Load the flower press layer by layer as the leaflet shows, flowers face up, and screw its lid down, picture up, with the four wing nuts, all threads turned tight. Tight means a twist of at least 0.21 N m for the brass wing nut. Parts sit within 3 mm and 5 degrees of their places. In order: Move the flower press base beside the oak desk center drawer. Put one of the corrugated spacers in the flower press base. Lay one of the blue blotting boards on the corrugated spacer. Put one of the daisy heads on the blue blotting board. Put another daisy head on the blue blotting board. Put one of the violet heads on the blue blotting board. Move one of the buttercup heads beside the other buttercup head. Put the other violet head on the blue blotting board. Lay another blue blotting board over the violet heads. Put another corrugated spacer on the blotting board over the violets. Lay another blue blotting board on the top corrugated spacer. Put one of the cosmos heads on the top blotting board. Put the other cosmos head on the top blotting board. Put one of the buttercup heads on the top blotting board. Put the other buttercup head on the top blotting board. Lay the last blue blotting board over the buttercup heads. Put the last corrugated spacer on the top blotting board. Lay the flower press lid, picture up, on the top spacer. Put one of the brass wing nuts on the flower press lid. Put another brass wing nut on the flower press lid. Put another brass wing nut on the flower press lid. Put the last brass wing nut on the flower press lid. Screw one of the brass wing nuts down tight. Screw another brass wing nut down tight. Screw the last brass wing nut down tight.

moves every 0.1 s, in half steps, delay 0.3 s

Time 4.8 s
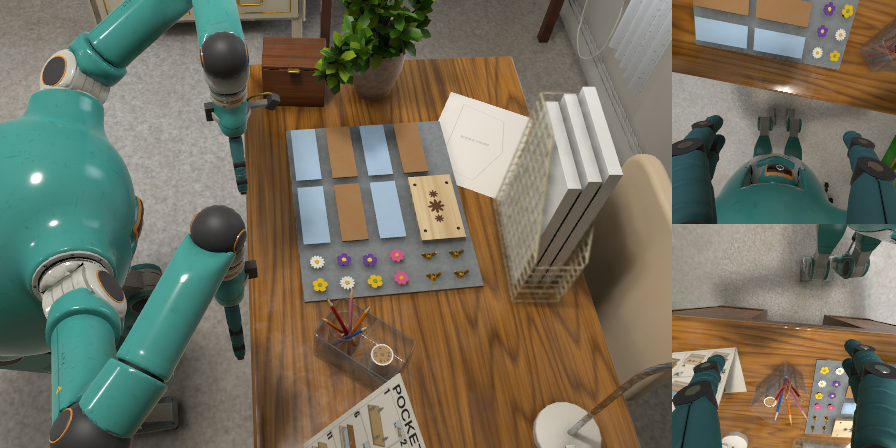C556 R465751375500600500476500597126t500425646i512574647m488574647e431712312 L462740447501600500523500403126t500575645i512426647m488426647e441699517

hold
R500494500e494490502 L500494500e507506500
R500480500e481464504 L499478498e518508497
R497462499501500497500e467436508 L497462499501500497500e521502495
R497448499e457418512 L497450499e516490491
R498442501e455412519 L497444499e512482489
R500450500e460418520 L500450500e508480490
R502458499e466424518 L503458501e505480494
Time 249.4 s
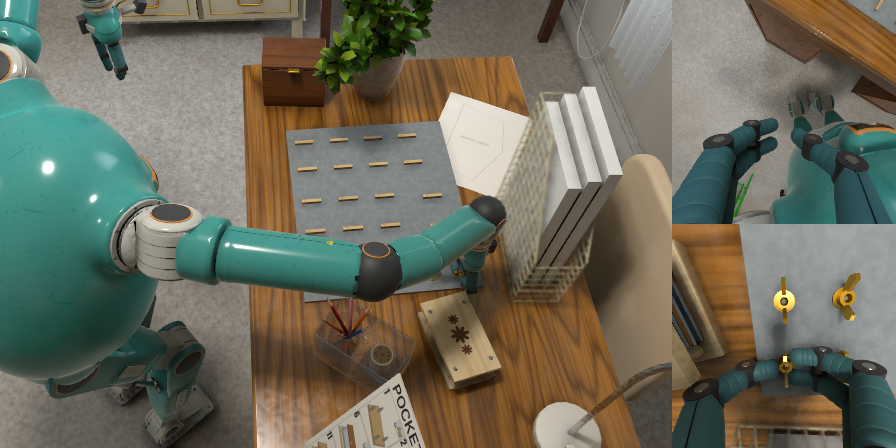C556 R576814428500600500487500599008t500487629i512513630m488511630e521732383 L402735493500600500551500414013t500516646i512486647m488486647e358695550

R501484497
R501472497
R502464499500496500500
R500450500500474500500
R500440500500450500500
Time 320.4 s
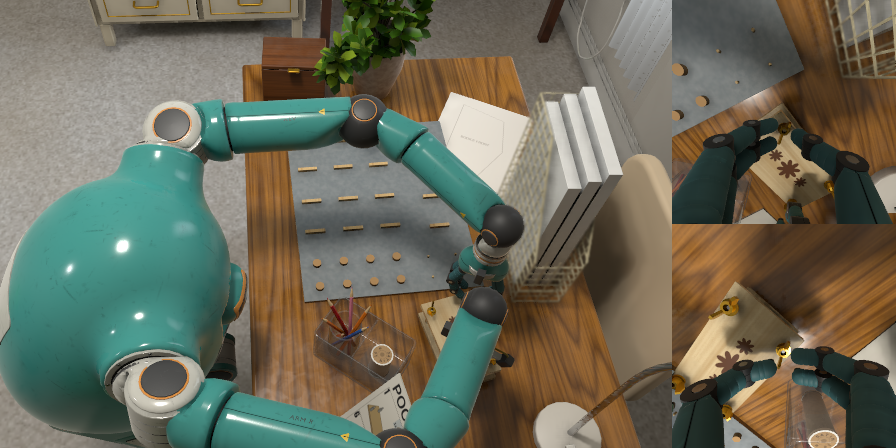C556 R564797372500600500463500407013t500484630i512515631m488515631e526726308 L576791407500600500596500472014t500516645i512486647m488485647e518725454

R503500493500390500500 L496500498500390500500
R504500495500390500500 L497500495500390500500
R505504497500396500500 L497504495500396500500
R503516498500436500500 L498518497500436500500
R500528500500484500500 L500530500500484500500
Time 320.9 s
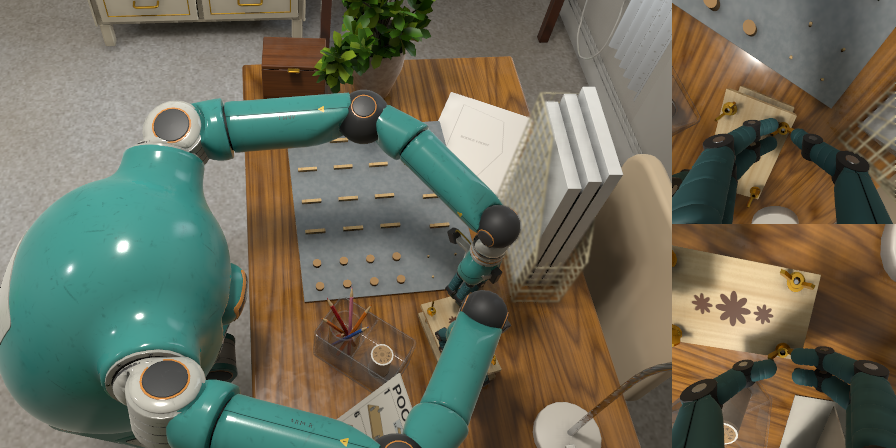C556 R564797370500600500560500420013t500484630i512515631m488515631e526727306 L574791406500600500574500567014t500516645i512486647m488485647e518723455

R498522501500542500500e502500506 L499524503501542502500
R497510502500588500500 L502510503500588500500
R496500505500610500500 L503500505498610501500
R496500505500612500500t500500499 L505500504498612501500
R499500506500612500500 L504502502500612500500
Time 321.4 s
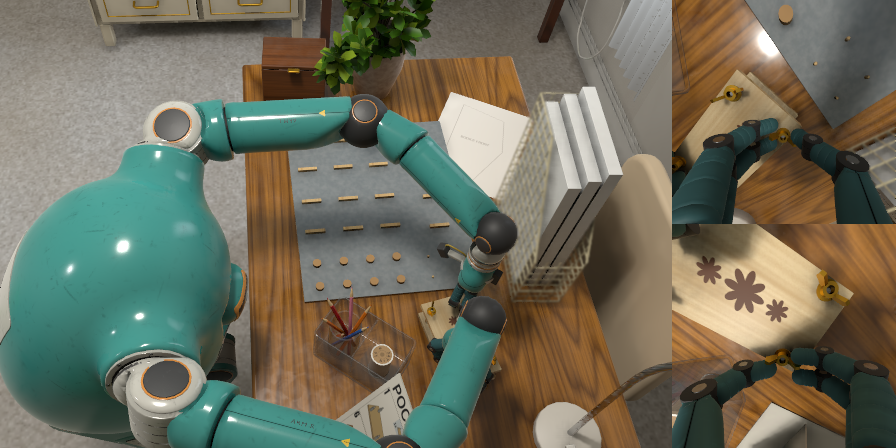C556 R564801370500600500572500431013t500484630i512515631m488515631e526729307 L574796406500600500562500578014t500516645i512486647m488485647e518724454

R499500506500612500500 L506502501500614500500
R502500506500612500500 L506500501500614500500
R502500506500612500500e502494506 L504500499500612500500
R503500505500612500500 L506500498498612501500
R505500504500614500500 L505500497498612501500m500499499e500500493
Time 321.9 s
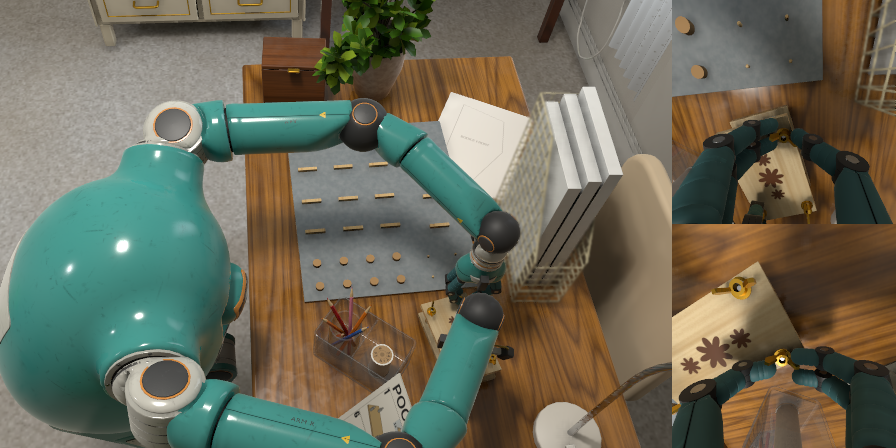C556 R564801371500600500477500403014t500484629i512515631m488515631e526729308 L575796407500600500599500485013t500516645i512486647m488485647e518727454

R505500504500614500500 L505500497499612498500
R506500501500612500500i500501500 L504500495499612498500
R506500501500612500500 L501500494500612500500m500499500
R507500500500614500500e499492503 L501500494500614500500
R506500498500612500500 L499500496498614501500m500499501
